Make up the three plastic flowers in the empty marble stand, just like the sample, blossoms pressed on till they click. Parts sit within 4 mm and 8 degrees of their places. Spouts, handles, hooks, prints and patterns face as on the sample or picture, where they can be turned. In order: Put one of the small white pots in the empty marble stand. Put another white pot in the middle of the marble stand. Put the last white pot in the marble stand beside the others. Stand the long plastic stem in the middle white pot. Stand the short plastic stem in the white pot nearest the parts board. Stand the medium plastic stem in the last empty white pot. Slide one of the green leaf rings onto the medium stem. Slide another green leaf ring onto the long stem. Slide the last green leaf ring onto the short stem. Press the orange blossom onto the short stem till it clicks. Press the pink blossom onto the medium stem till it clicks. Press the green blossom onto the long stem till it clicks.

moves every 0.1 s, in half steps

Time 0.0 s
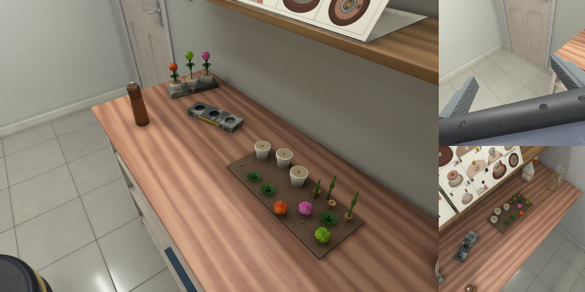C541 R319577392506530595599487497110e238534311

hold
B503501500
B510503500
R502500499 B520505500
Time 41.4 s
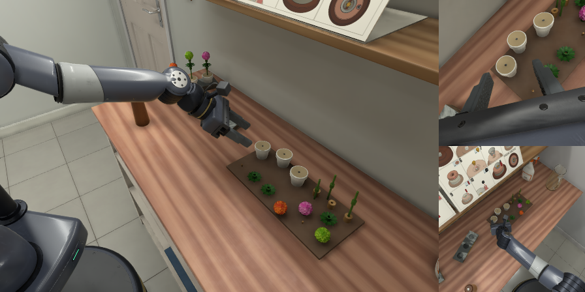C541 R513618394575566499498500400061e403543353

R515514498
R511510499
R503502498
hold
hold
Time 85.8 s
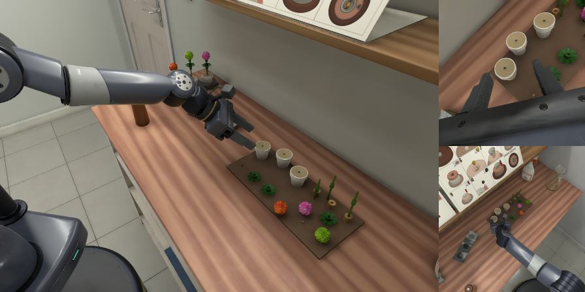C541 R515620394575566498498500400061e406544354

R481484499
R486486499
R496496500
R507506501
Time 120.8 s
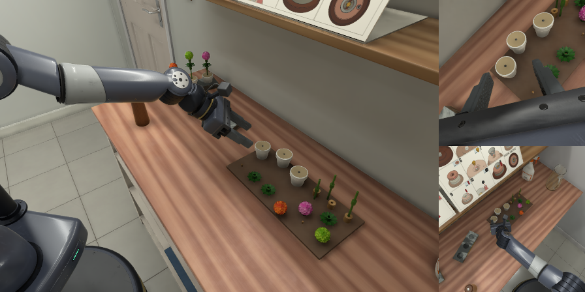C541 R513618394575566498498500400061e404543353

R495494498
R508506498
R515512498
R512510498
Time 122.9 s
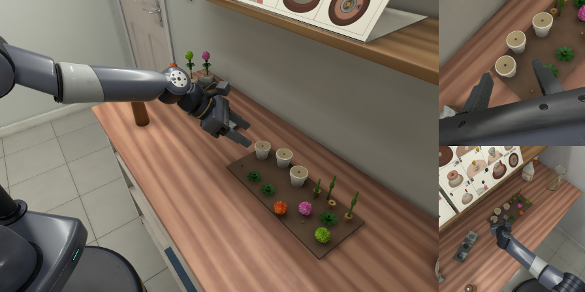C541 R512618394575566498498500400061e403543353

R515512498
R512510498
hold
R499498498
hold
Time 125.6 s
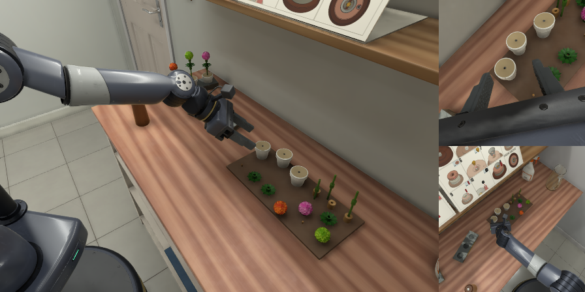C541 R515620394575566498498500400061e406544354

R481484499
R486486499
R496496500
R509506500
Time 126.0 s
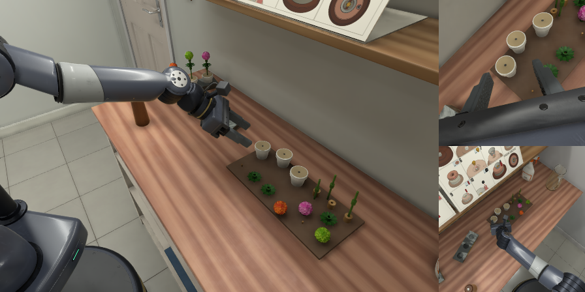C541 R513618394575566498498500400061e403543353

R515512498
R512510498
R503502498
hold
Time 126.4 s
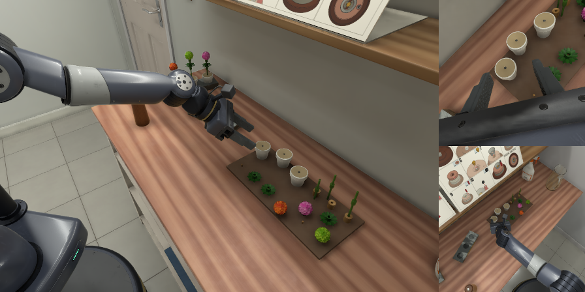C541 R515620394575566498498500400061e406544354

hold
R488490500
R481484499
R486486499
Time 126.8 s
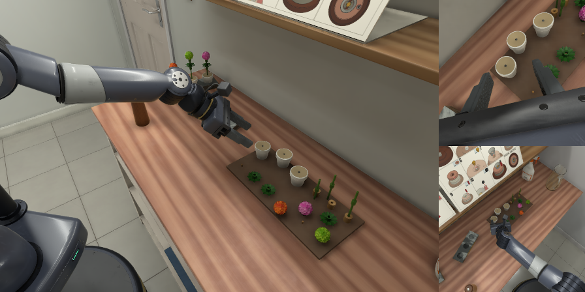C541 R513618394575566498498500400061e404543353

R495496498
R508506498
R515512498
R512510498
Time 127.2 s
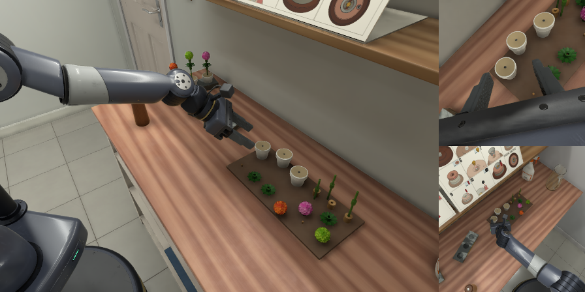C541 R515620394575566498498500400061e405544354

hold
hold
hold
R488490500
R481484499
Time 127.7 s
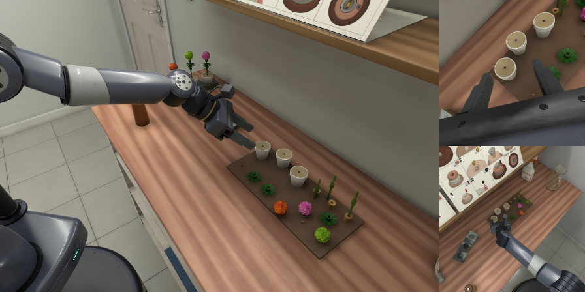C541 R514619394575566498498500400061e405544353

R486486499
hold
R506506499
R515512498
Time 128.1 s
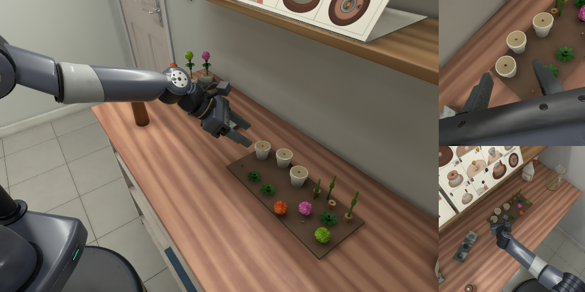C541 R513618394575566498498500400061e404543353

R512510498
hold
R499498498502500499500
hold
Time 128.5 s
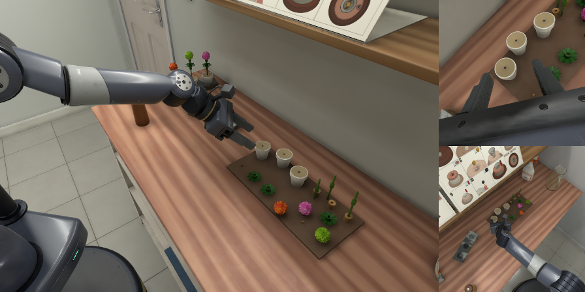C541 R515620394575566499498500400061e406544354

hold
R488490500
R481484499
R486486499
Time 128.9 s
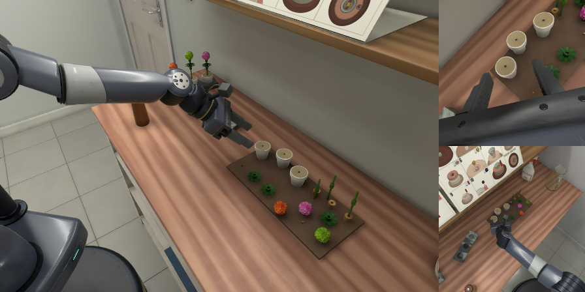C541 R514619394575566499498500400061e404543353

hold
R509506500
R515512498
R512510498
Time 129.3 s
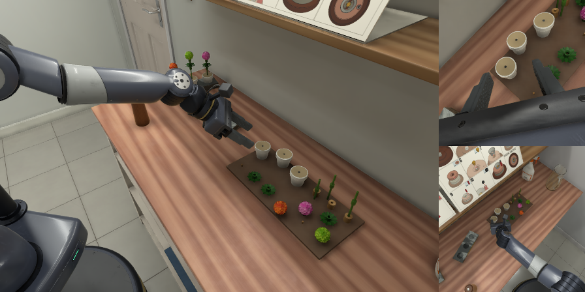C541 R514619394575566499498500400061e405544353

R503502498
hold
hold
R488490500
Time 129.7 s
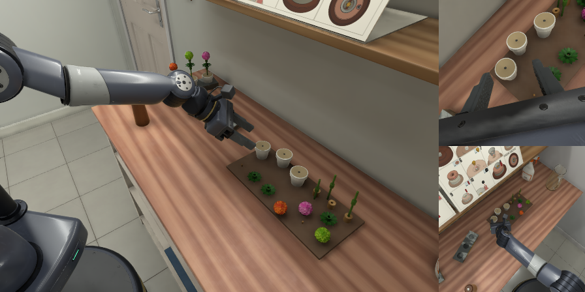C541 R515620394575566499498500400061e406544354

R481484499
R486486499
hold
R508506498
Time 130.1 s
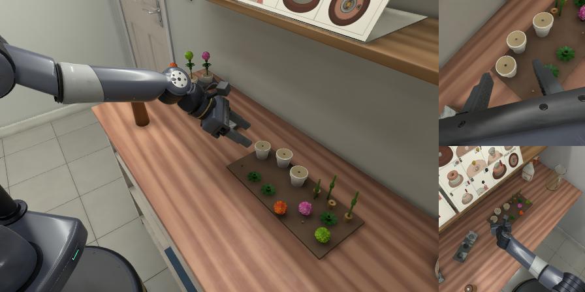C541 R513618394576566499498500400061e403543353

R515512498
R511510499
hold
R499498498
hold
